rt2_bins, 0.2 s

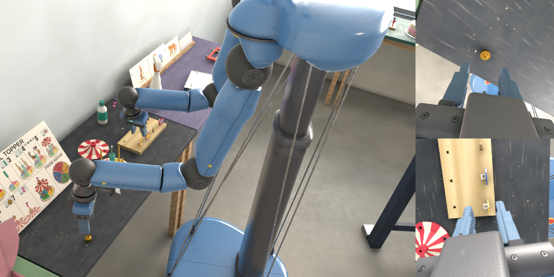R 419 -179 103, -12 -36 -93, -97 23 4, 34. L 482 291 92, 2 -3 -100, 9 -100 3, 46. Base. Camera 162 1113 1141, -1 -78 -62, -99 -8 12

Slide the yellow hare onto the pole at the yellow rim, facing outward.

0 127 127 125 124 124 115 162 128 128 128 128 128 128 131 128 128 128
